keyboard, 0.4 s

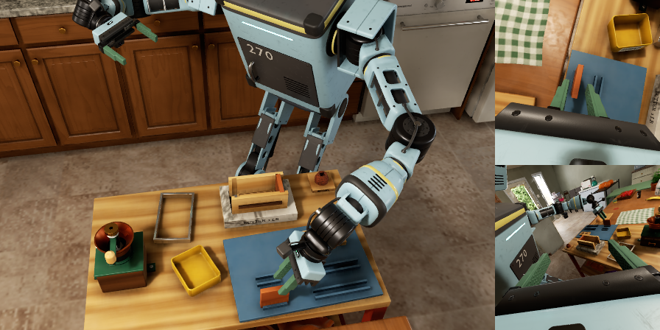R -306 731 1184, 77 20 -60, -63 13 -77, 110. L 77 981 595, -47 88 -10, -20 1 98, 32. Base. Camera 1081, 0 71 70, 100 0 0

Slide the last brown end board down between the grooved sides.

L> a13 f24 s2
